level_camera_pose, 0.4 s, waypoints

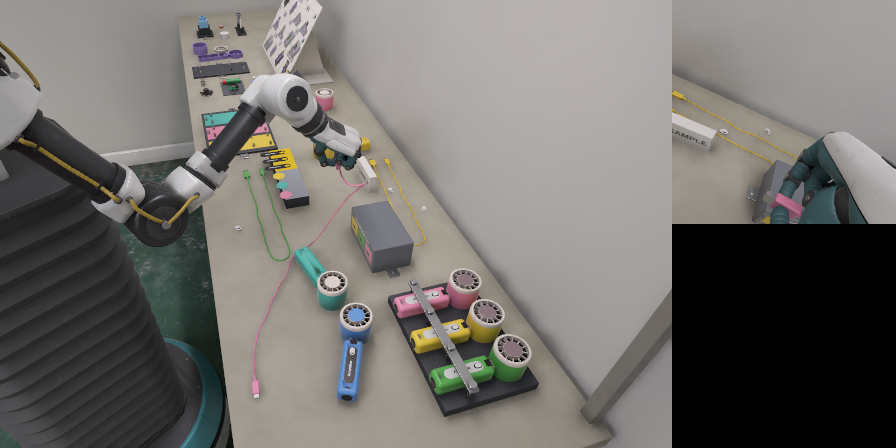R 16 557 822, -2 99 16, 99 0 14, 1, tips 18 33 108, 19 52 109, 6 45 63, -10 43 56, -22 42 51. Base. Camera 729, 1 66 75, 100 -1 0
R504639455498599516599500514001t500500500i500500500m500500500r500500500l500500500 B500500500

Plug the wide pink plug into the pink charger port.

R505638462492599513585500552000t501516490i504482487m500499501l501500500
